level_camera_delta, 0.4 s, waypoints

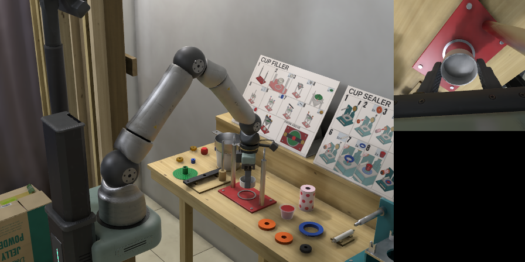R 185 1004 1802, 0 100 -1, -11 -1 -99, 56. Camera 1075, 0 41 91, 100 0 0

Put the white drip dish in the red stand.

R499525500500500500498
